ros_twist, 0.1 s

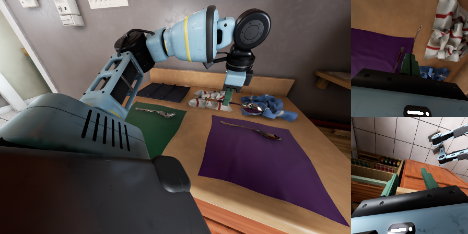R 418 -184 1005, 0 -1 -100, -96 29 0, 60. L 512 350 988, 12 15 -98, 72 66 19, 2. Base. Head 66 35. Camera 194 81 1179, 34 75 -57, 91 -41 0

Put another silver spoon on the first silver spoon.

right_twist: {linear: {x: 0.000, y: 0.000, z: 0.000}, angular: {x: 0.00, y: 0.00, z: 0.00}}
right_gripper: {position: 0.060}
left_twist: {linear: {x: 0.049, y: -0.154, z: -0.040}, angular: {x: 0.03, y: 0.07, z: -0.17}}
left_gripper: {position: 0.004}
cmd_vel: {linear: {x: 0.000, y: 0.000}, angular: {z: 0.00}}
head: {pan: 0.00, tilt: 0.00}
